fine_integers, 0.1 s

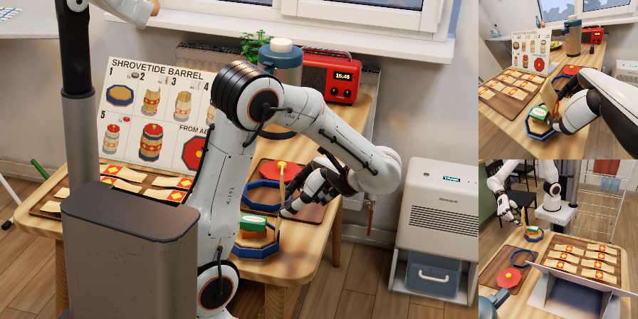R 484 -9 881, -22 64 -74, 94 33 0, 32, tips 21 30 177, 21 102 178, 9 64 89, -14 61 79, -31 60 72. Base. Camera -910 -501 1772, 81 36 -47, 42 -91 4
48396,-920,88146,-14382,-20252,-5614,3176,2081,3008,17688,2092,10237,17780,886,6391,8875,-1423,6088,7934,-3132,5961,7203,0,0,0

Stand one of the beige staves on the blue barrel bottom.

48317,-956,87789,-14387,-20250,-5615,1661,2159,4500,17452,2291,8910,17563,884,6393,8864,-1442,6124,7888,-3062,5925,7249,0,0,0
